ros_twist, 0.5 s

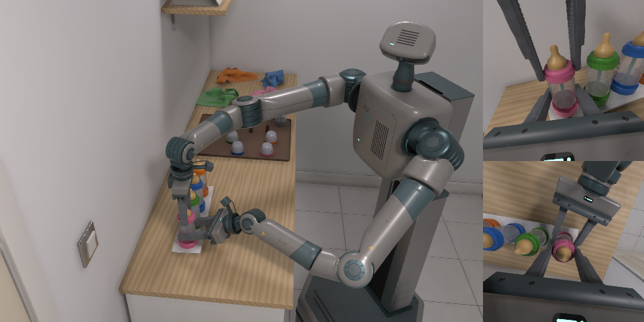R 788 -49 130, 0 0 -100, 40 92 0, 57. L 791 -52 59, 72 -56 -42, -61 -79 0, 57. Base. Camera 1009 1047 1111, -29 -77 -57, -94 35 1

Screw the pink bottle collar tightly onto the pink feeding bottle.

right_twist: {linear: {x: 0.002, y: 0.000, z: -0.001}, angular: {x: 0.00, y: -0.01, z: -1.88}}
right_gripper: {position: 0.053}
left_twist: {linear: {x: 0.000, y: 0.000, z: 0.000}, angular: {x: 0.00, y: 0.00, z: 0.00}}
left_gripper: {position: 0.052}
cmd_vel: {linear: {x: 0.000, y: 0.000}, angular: {z: 0.000}}
